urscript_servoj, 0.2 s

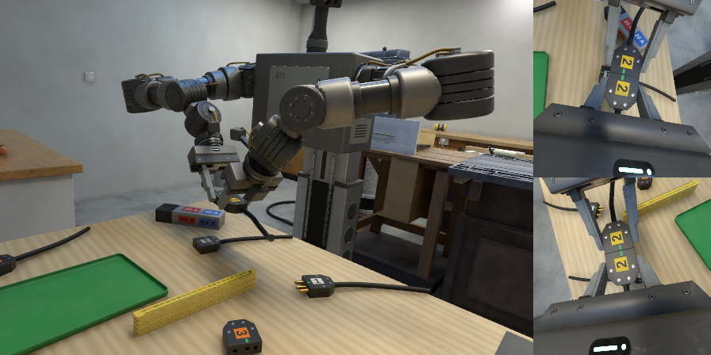R joints 79 17 -86 114 -53 -22 -80, 464 75 130, 18 64 -75, 96 -26 1, 50. L joints 91 43 -104 107 -43 24 56, 477 125 130, -16 -66 -74, -97 25 -1, 49. Torso joints 733. Base. Camera 988 658 368, -73 -64 -24, -67 74 8
servoj([1.3767, 0.3000, -1.5011, 1.9848, -0.9302, -0.3812, -1.3979]) # right
rq_move(140) # right
servoj([1.5953, 0.7421, -1.8072, 1.8667, -0.7528, 0.4120, 0.9750]) # left
rq_move(140) # left
set_torso([0.733])
set_base([0.000, 0.000, 0.0000])

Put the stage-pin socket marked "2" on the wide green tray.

servoj([1.3621, 0.2878, -1.4967, 1.9677, -0.8986, -0.3934, -1.4202]) # right
rq_move(163) # right
servoj([1.5753, 0.7294, -1.7934, 1.8732, -0.7243, 0.4104, 0.9902]) # left
rq_move(164) # left
